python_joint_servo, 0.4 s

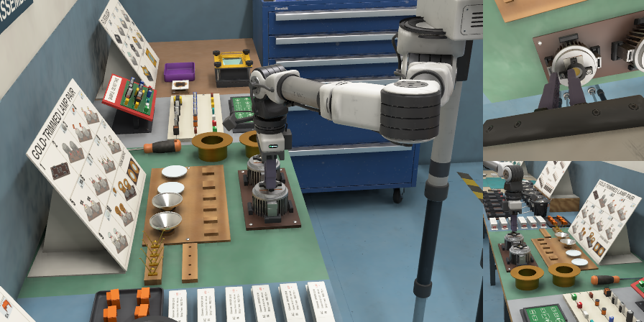R joints -69 98 92 136 86 82 115, 574 6 93, 0 0 -100, -4 -100 0, 15. Torso joints 590. Base. Camera 766 1242 741, -10 -90 -43, -99 12 -2
arm.servo_j([-1.208, 1.715, 1.610, 2.380, 1.501, 1.437, 2.014])
arm.gripper.move(0.015)
torso.move(0.590)
base.move(0.000, 0.000, 0.000)

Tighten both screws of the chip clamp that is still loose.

arm.servo_j([-1.182, 1.741, 1.613, 2.383, 1.483, 1.413, 1.041])
